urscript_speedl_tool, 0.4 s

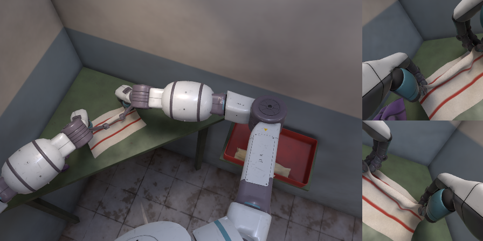R -234 1204 638, 0 100 1, -64 -1 77, 0, tips 23 52 151, 30 70 154, 6 69 153. L -395 1203 528, 0 100 0, 46 0 -89, 0, tips 22 -52 151, 29 -70 154, 6 -68 153. Base. Camera 1286, 0 90 43, 100 0 0

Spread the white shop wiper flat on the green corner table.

speedl(in_tool([-0.002, 0.003, -0.079, -0.01, 0.00, 0.08]), a=5) # right
rq_move(255) # right
set_thumb([0.000, 0.000, 0.000]) # right
set_index([0.000, 0.000, 0.000]) # right
set_middle([0.000, 0.000, 0.000]) # right
speedl(in_tool([-0.002, -0.022, -0.078, -0.01, 0.00, 0.11]), a=5) # left
rq_move(255) # left
set_thumb([0.000, 0.000, 0.000]) # left
set_index([0.000, 0.000, 0.000]) # left
set_middle([0.000, 0.000, 0.000]) # left
set_base([0.000, 0.000, 0.000])
